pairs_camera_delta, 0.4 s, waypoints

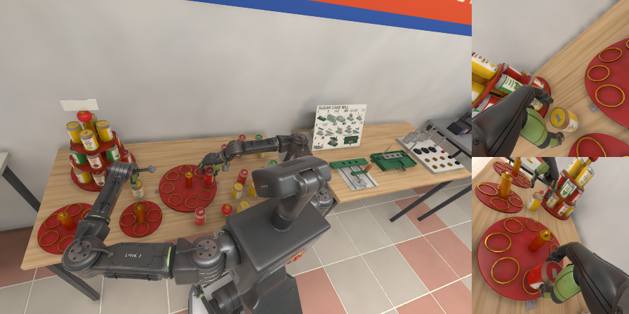R -136 81 1108, -17 68 72, -96 -28 4, 44, tips 15 17 124, 24 75 125, 6 76 125, -10 42 57, -22 41 52. L -457 109 992, -16 69 71, 27 72 -64, 63, tips 15 -8 124, 24 -86 126, 6 -86 125, -10 -40 67, -21 -39 59. Base. Camera 972, 17 -68 -71

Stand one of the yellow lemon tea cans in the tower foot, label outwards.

R: position x=+2 y=-1 z=+1 grip=-15 thumb thumb_x=+0 thumb_y=+8 thumb_z=-1 index index_x=+0 index_y=-4 index_z=-1 middle middle_x=+0 middle_y=-3 middle_z=-1 ring ring_x=+0 ring_y=+0 ring_z=+0 little little_x=+0 little_y=+0 little_z=+0 | L: position x=+1 y=-1 z=-1 grip=+1 thumb thumb_x=+0 thumb_y=+0 thumb_z=+0 index index_x=+0 index_y=+0 index_z=+0 middle middle_x=+0 middle_y=+0 middle_z=+0 ring ring_x=+0 ring_y=+0 ring_z=+0 little little_x=-1 little_y=+0 little_z=-1 | base forward=+0 left=+0 turn_left=+0.0
